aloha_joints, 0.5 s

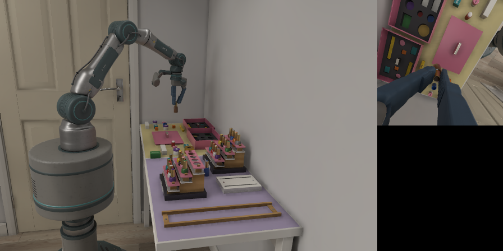R joints -13 32 83 1 66 -63, 614 144 974, -3 1 -100, -97 25 3, 12. Torso joints 100. Base. Camera -228 -1253 1305, 54 80 -28, 83 -55 3
[-0.234, 0.559, 1.455, 0.023, 1.152, -1.091, 0.14, 0.100, 0.000, 0.000, 0.000]

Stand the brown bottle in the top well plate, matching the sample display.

[-0.046, 0.398, 1.707, 0.013, 1.072, -1.247, 0.00, 0.100, 0.000, 0.000, 0.000]
